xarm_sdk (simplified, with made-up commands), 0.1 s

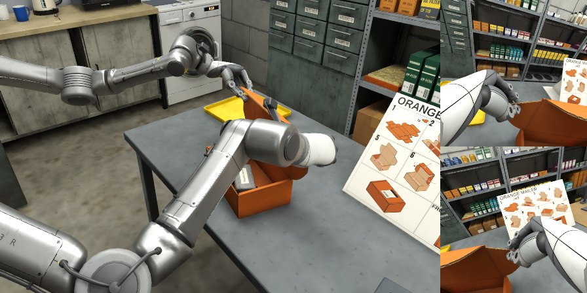R 835 -286 199, 31 64 -70, 90 -44 0, 0, tips 17 42 134, 27 54 135, 6 58 135, -11 45 62. L 869 41 199, 17 -69 -70, -97 -24 0, 0, tips 17 -42 134, 26 -55 135, 7 -58 135, -11 -44 63. Base. Camera 352 -799 667, 38 75 -55, 89 -46 -3
right.set_servo_cartesian([835.0, -285.7, 199.3, 180.0, -45.4, 64.0])
right.set_gripper_position(0)
right.move_thumb(17.1, 41.6, 134.3)
right.move_index(27.2, 53.7, 135.3)
right.move_middle(6.2, 58.2, 135.4)
right.move_ring(-11.0, 45.1, 62.3)
left.set_servo_cartesian([869.3, 41.1, 199.5, -179.8, -45.4, -76.5])
left.set_gripper_position(0)
left.move_thumb(17.2, -41.9, 133.5)
left.move_index(25.6, -54.8, 134.6)
left.move_middle(6.6, -58.2, 135.2)
left.move_ring(-10.9, -44.3, 63.4)
base.move(0.0, 0.0, 0.0)

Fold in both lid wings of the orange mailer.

right.set_servo_cartesian([833.8, -285.6, 199.7, 180.0, -45.4, 63.4])
right.set_gripper_position(4)
right.move_thumb(19.1, 63.6, 125.8)
right.move_index(22.8, 42.8, 130.5)
right.move_middle(5.7, 48.6, 130.9)
right.move_ring(-11.0, 46.0, 60.3)
left.set_servo_cartesian([868.2, 41.6, 199.3, -180.2, -45.8, -75.4])
left.move_thumb(18.4, -59.3, 126.5)
left.move_index(23.6, -47.5, 131.5)
left.move_middle(6.0, -48.5, 129.7)
left.move_ring(-10.9, -44.8, 61.4)
